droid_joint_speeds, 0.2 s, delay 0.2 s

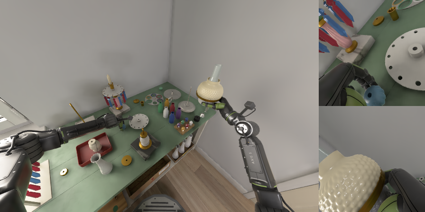R joints 8 27 7 110 -126 37 -116, 563 -253 291, 56 82 -11, 83 -56 0, 72, tips 15 5 124, 23 91 125, 5 93 125, -10 43 56, -22 41 51. L joints 62 47 -90 86 32 -54 78, 562 276 29, 0 -1 -100, -96 -27 0, 34, tips 15 -21 124, 24 -70 125, 7 -69 125, -10 -40 62, -21 -40 56. Torso joints 451. Base. Head 1 43. Camera 108 1 665, 73 1 -68, 1 -100 0

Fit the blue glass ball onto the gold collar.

[0.00, 0.00, 0.00, -0.01, 0.00, -0.01, -0.01, 0.41, 0.000, 0.000, 0.000, 0.000, 0.000, 0.000, 0.000, 0.000, 0.000, 0.000, 0.000, 0.000, 0.000, 0.000, 0.000, 0.43, 0.30, -0.17, 0.56, 0.48, 0.19, -0.76, 0.81, 0.000, 0.000, 0.000, 0.000, 0.000, 0.000, 0.000, 0.000, 0.000, 0.000, -0.005, -0.004, 0.000, 0.000, 0.000, 0.002, 0.000, 0.000, 0.00, 0.00, 0.00]
